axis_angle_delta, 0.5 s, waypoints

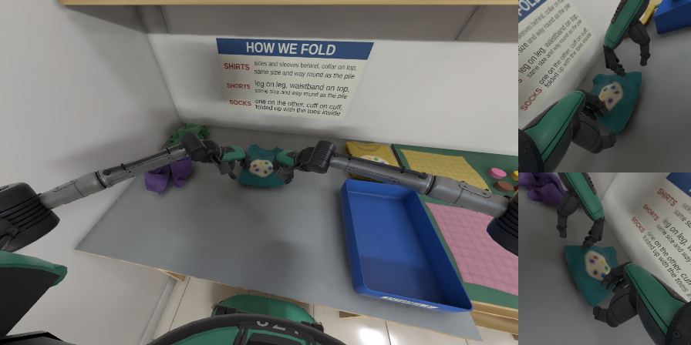R 535 -1 65, 8 5 -100, 78 62 10, 41, tips 15 19 124, 21 75 125, 4 75 125, -13 76 122, -27 78 109. L 530 153 65, 7 -6 -100, -79 60 -9, 41, tips 15 -19 125, 21 -75 126, 4 -75 125, -13 -76 122, -28 -78 109. Base. Head 9 43. Camera 123 13 541, 65 11 -75, 15 -99 -1

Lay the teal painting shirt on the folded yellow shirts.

right position: 0.0 0.0 0.1; gripper: 4.1; thumb: 0.0 0.0 0.0; index: 0.0 0.0 0.0; middle: 0.0 0.0 0.0; ring: 0.0 0.0 0.0; little: 0.0 0.0 0.0
left position: 0.0 0.0 0.1; rotation: -0.37 0.92 -0.16 0.1; gripper: 4.1; thumb: 0.0 0.0 0.0; index: 0.0 0.0 0.0; middle: 0.0 0.0 0.0; ring: 0.0 0.0 0.0; little: 0.0 0.0 0.0
base: 0.0 0.0 0.0
head: -0.1 0.0
